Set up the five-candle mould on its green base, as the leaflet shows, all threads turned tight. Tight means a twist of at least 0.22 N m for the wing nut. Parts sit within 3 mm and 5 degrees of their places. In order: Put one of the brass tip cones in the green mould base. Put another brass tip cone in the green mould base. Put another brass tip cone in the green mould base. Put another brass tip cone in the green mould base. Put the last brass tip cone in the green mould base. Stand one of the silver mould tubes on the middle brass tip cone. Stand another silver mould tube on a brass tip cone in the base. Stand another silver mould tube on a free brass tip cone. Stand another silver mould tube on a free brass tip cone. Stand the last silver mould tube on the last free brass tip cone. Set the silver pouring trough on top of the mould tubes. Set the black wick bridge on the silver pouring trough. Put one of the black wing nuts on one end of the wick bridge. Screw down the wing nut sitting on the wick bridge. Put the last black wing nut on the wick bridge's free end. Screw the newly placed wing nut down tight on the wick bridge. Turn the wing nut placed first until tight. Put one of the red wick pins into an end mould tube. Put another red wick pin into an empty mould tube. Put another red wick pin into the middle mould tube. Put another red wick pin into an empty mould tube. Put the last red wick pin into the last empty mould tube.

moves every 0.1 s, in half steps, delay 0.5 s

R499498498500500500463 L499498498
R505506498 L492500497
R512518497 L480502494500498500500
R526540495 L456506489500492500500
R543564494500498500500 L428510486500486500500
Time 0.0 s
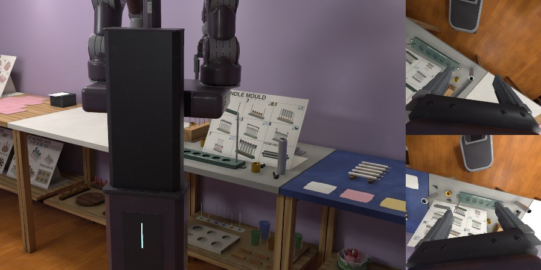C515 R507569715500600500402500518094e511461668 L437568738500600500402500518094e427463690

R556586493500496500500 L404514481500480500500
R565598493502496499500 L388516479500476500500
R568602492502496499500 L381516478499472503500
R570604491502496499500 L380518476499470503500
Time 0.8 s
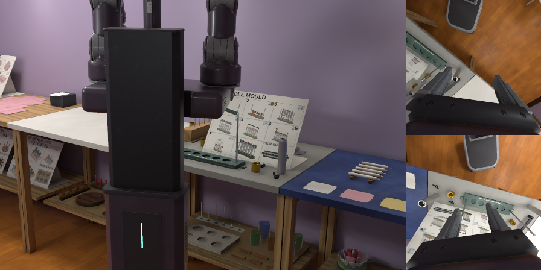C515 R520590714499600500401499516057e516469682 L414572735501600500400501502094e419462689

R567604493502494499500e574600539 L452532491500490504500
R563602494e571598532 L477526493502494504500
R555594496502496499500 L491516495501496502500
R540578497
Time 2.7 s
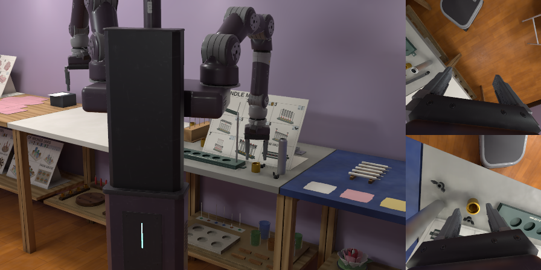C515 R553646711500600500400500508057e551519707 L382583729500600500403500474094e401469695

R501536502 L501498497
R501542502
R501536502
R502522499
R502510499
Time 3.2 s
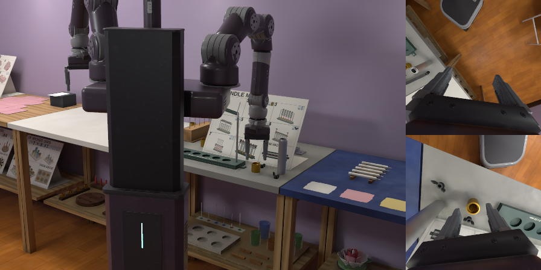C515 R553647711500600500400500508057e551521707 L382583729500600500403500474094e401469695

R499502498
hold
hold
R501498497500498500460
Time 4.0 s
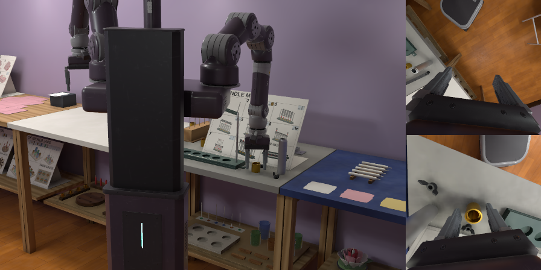C515 R553656712500600500400500508057e551529709 L382583729500600500403500474094e401469695

R499498498500500500490
hold
hold
hold
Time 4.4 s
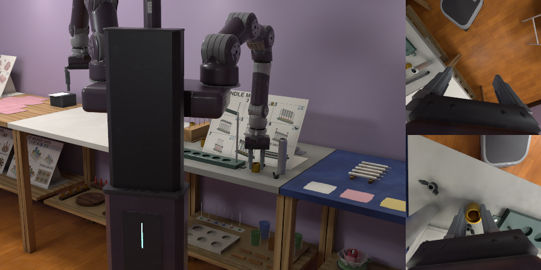C515 R553656711500600500400500508034e551529708 L382583729500600500403500474094e401469695

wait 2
R502490499
R499480498
R497470497
R486466493
R460462483
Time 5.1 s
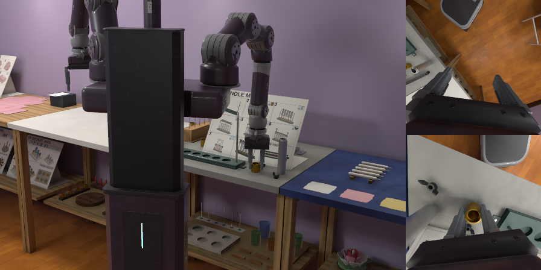C515 R553656711500600500400500508034e551529709 L382583729500600500403500474094e401469695

R429464472
R399470470
R385478476
R385484496e387490532 Le499500498
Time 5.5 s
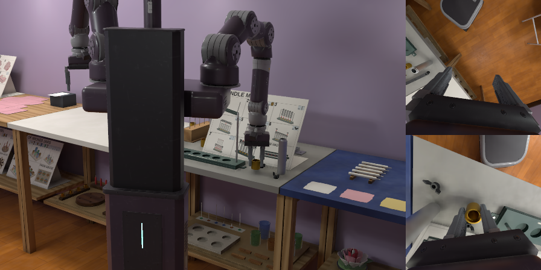C515 R553652711500600500400500508034e551526708 L382583729500600500403500474094e401469695

R396488522
R417490560
R444494590
R469498614
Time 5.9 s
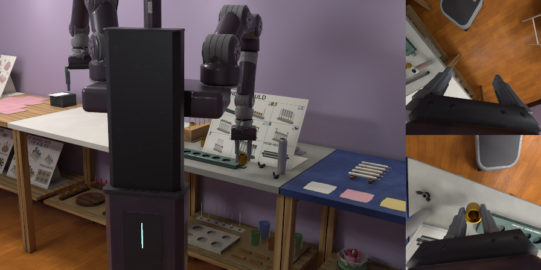C515 R533645707501600500400501508034e534519712 L382583729500600500403500474094e401469695

R488504617
R500512598
R503520575
R502520545
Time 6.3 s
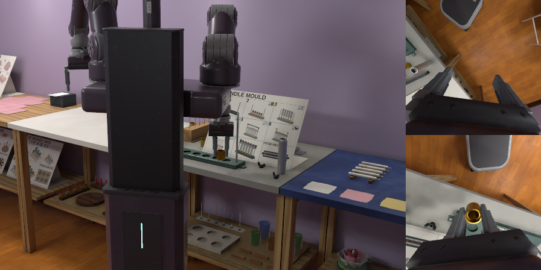C515 R517643715501600500400501508034e518517716 L381583729500600500403500474094e401469695

R501516517
R501510502
R502506499
hold
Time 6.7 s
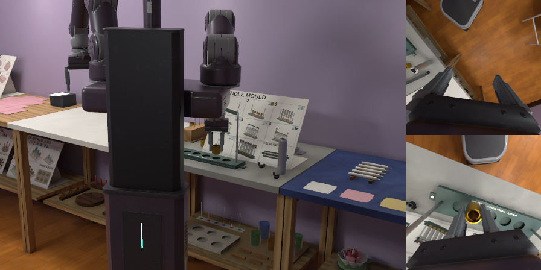C515 R514645737500600499400500508034e514520719 L382583729500600500403500474094e401469695

L501498497
hold
hold
hold
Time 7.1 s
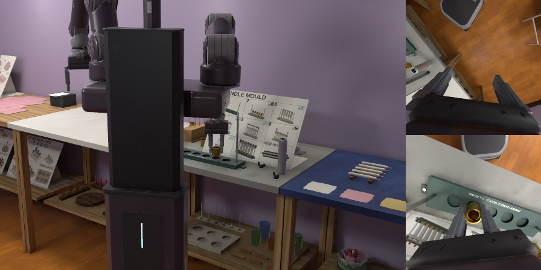C515 R514649741500600500400500508034e514525721 L382583729500600500403500474094e401469695

hold
R503496497
hold
hold
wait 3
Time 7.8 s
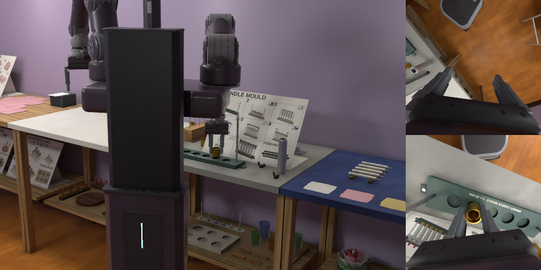C515 R515649741500600500400500508034e514525721 L381583729500600500403500474094e401469695

hold
R500502500
R500506500
R500506500
R500506500
R500510500
R501512497
R501512497
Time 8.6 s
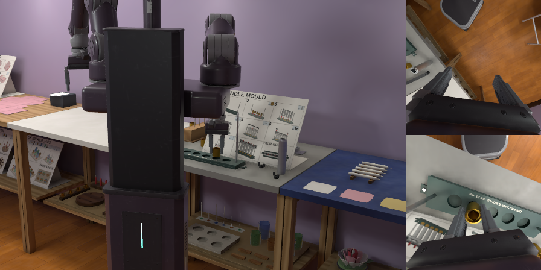C515 R515650741500600499400500508034e514526721 L381583729500600500403500474094e401469695

R501510497
hold
hold
hold
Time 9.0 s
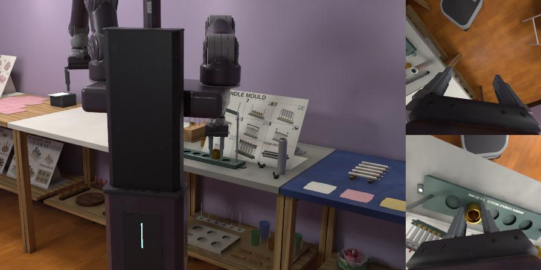C515 R515653741500600500400500508034e514529721 L381583729500600500403500474094e401469695

R501502497500500500513
hold
hold
hold
hold
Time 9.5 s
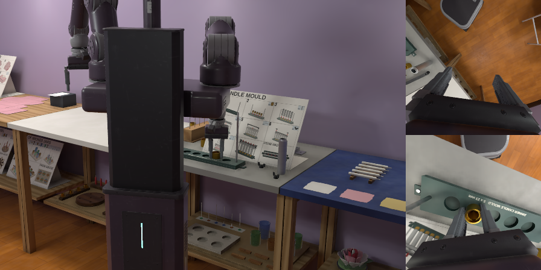C515 R515654741500600500400500508034e514530721 L381583729500600500403500474094e401469695

hold
R501484497
R502466499
R502438499500502500500
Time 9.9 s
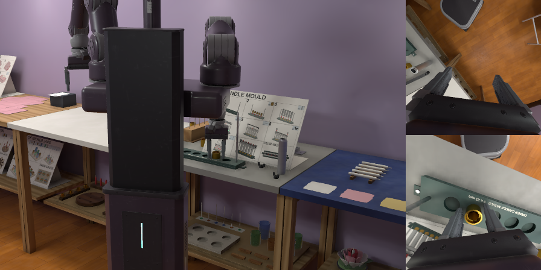C515 R515654741500600500400500508047e514530721 L381583729500600500403500474094e401469695

R505414498500504500500
R518394496500508500500
R532386493500512500500
R546384491498516501500
R560390487498516501500
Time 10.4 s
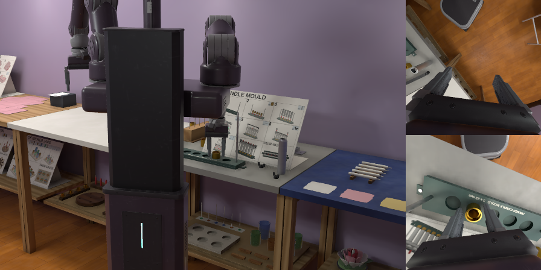C515 R515650741500600500400500508047e514524720 L381583729500600500403500474094e401469695

R573398481498518501500
R580404473500518500500
R585410469500520500500
R587414464497520499500
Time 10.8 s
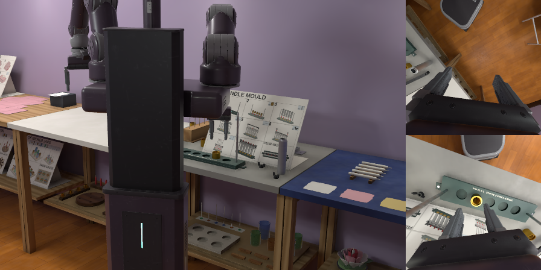C515 R519628740500600501401500514047e518503714 L381583729500600500403500474094e401469695

R587420455497520499500
R588422446499520498500
R583422440499520498500
R575424432497518499500
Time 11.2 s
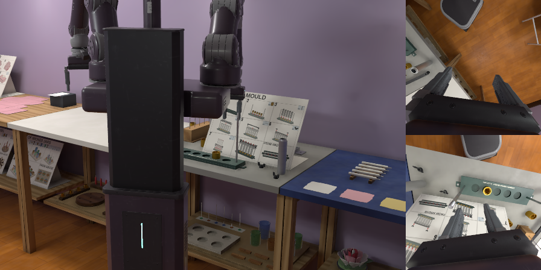C515 R534608736499600501404499527047e528487702 L382583729500600500403500474094e401469695

R572424425497518499500
R567428418497518499500
R559432415497516499500
R553440418499512498500
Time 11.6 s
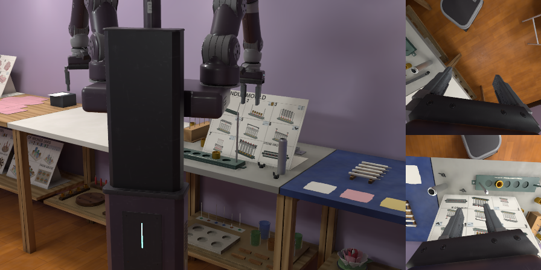C515 R549593728499600501408499539047e534478692 L382583729500600500403500474094e401469695

R542456427499510498500
R532474438498508501500
R521492458
R511504475497502499500
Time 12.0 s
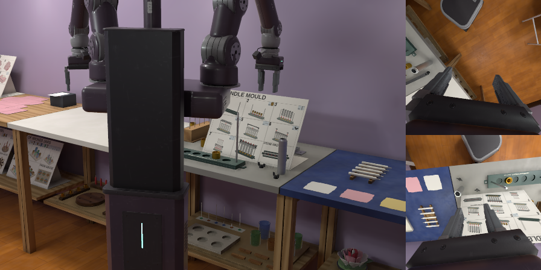C515 R564578713500600501414499550047e537468676 L382583729500600500403500474094e401469695

R504506489
hold
hold
hold
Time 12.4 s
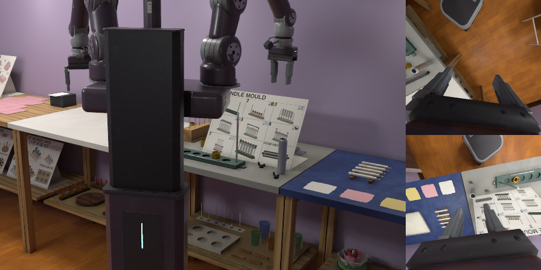C515 R572569698500600501418499557047e535463664 L382583729500600500403500474094e401469695

B500501499
B499503495
B498506488
B497509482
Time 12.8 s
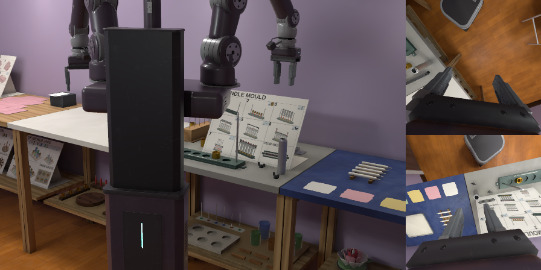C515 R573569695500600500418500558047e536463663 L382583729500600500403500474094e401469695

B496512476
B495515470
R498498496 B495518463
B494521458
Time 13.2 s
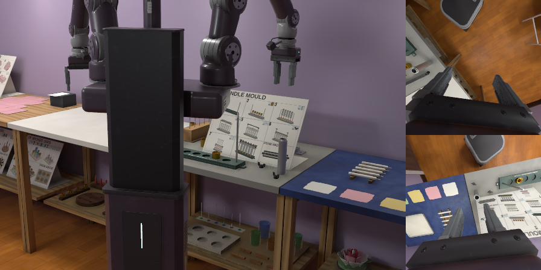C515 R573570694500600500419500558047e535463662 L382583730500600500403500475094e401469696

B493525452
B492527447
B492529442
B491532437
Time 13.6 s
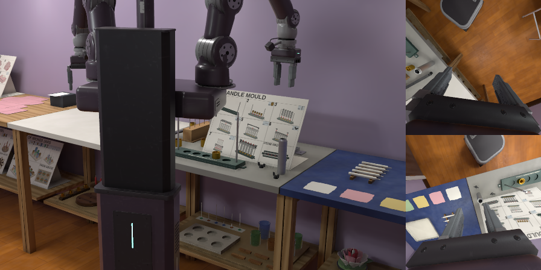C515 R572570686500600500423500563047e532463658 L383583734500600500402500481094e400469699

B491534433
B490536429
B490538425
B490540422
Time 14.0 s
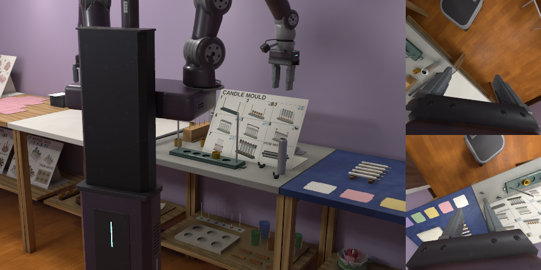C515 R568570670500600500432500573047e524463647 L387583743500600500400500495094e398469706

B490542419
B489543417
B488544415
B488545413
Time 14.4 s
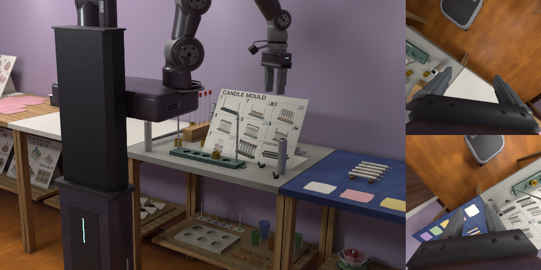C515 R556570646500600500449500586047e506463632 L395583757500600500401500517094e399469720

B489545412
B489545410
B489545411
B489546410
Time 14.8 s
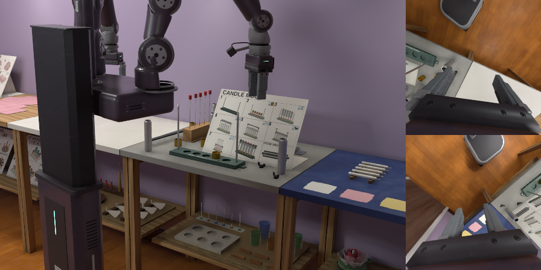C515 R540569627500600500468500595047e491463624 L405583768500600500407500536094e401469729

B489546411
B489546411
B489545413
B489543417
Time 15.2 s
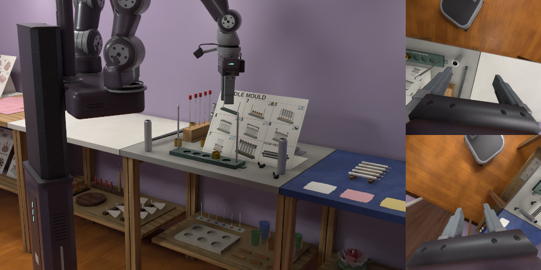C515 R515569608500600500493500600047e467463617 L420583778500600500419500559094e407469742

B489541418
B490540421
B490538424
B490537428
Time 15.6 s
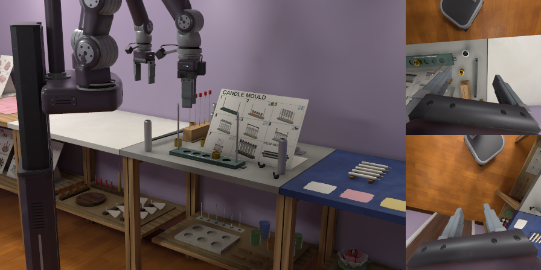C515 R482569594500600500522500598047e436463618 L441583785500600500440500580094e418469756

B490535432
B491533437
B492530441
B493527446
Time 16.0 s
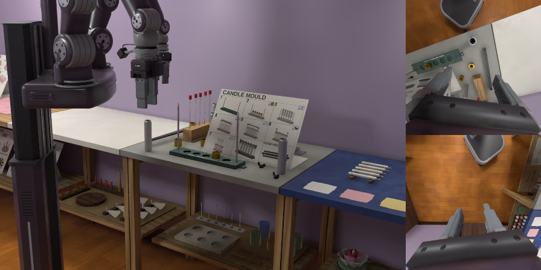C515 R457569591500600500542500591047e420463622 L456583786500600500457500590094e426469761

B493525450
B493522456
B494519462
B495516469
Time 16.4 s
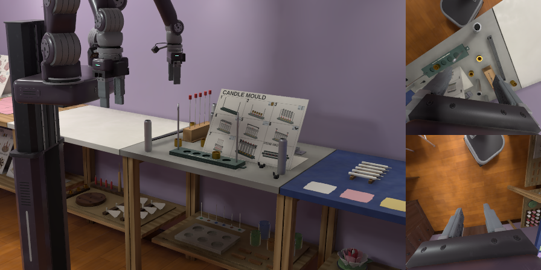C515 R433569593500600500559500581047e402463631 L471583784500600500476500597094e436469765

B496513475
B497510481
B498506487
B499503493
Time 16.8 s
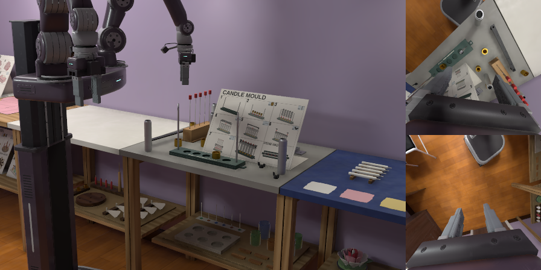C515 R414569598500600500571500570047e389463641 L482583780500600500492500600094e446469767

hold
hold
hold
hold
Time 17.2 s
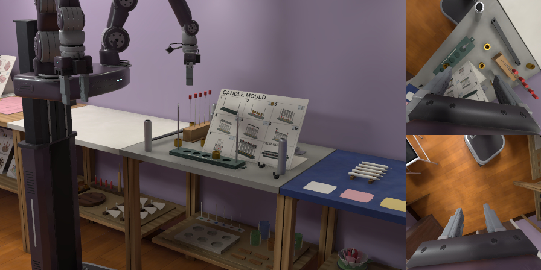C515 R407569601500600500575500566047e386463644 L486583779500600500498500600094e449469768

hold
R498504501 L498504501
R498518501e500518500 L498518501e500518500
R498536501e500536500 L498536501e500536500
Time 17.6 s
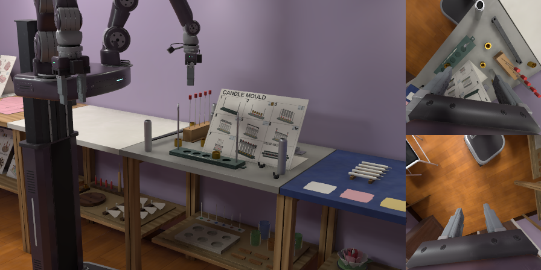C515 R406570601500600500576500565047e385463645 L487583778500600500499500600094e449469768

R498548501e502548499 L497548500e501548502
R497550500e502546496 L499548498e504548502
R497546500e500544497 L497546500e503544500
R498532501e498538507 L498532501e493538498
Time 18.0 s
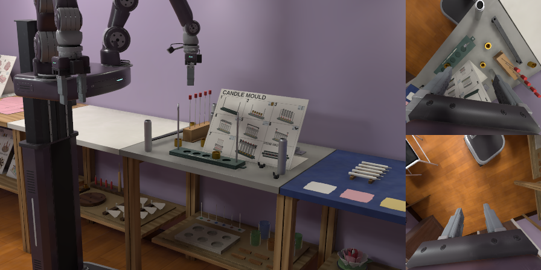C515 R406570601500600500576500565047e385464644 L487584778500600500499500600094e450470768

Re496524508 Le490522497
hold
L498498501
hold
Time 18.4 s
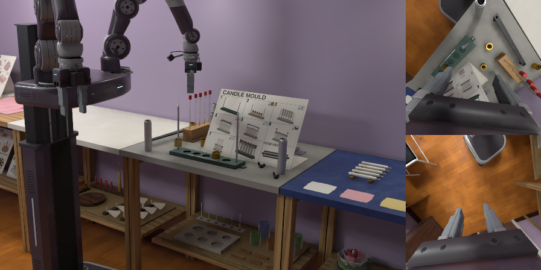C515 R406579601500600500576500565047e385472644 L487593778500600500499500600094e450478768

hold
L497512505500500500463
L494526515
L496550531500502500500
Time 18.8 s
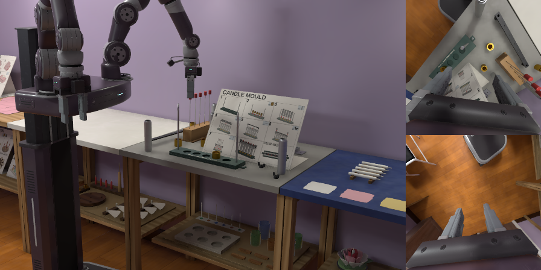C515 R406583601500600500576500565047e385477645 L487597778500600500499500600094e449482768

L502570547500504500500
L508588562500506500500
L510594568
L493596556502506499500
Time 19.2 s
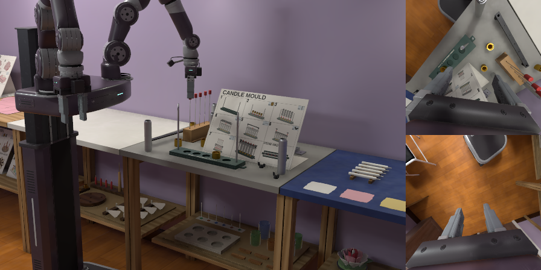C515 R406583601500600500576500565047e385477645 L487598778500600500499500600077e450483768

L471594538502506499500
L450588517503506498500
L434586504502504499500
L438574498502504499500
